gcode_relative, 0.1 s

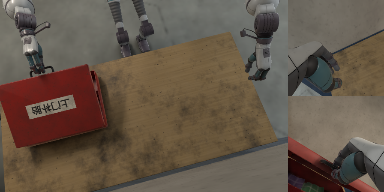R 576 -573 1051, 71 -6 -70, 70 -5 71, 0, tips 21 50 152, 29 67 153, 6 67 154. L 908 423 992, 14 -14 -98, -99 1 -14, 22, tips 22 -37 153, 30 -80 154, 6 -79 154. Base. Camera 1165 -187 2020, -29 6 -96, 30 95 -4

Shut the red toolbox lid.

T1 G91 G1 X-3.5 Y0.1 Z-9.3 A-0.2 B-0.8 C0.0 S0.0
T2 G91 G1 X0.0 Y0.0 Z0.0 A0.0 B0.0 C0.0 S22.1
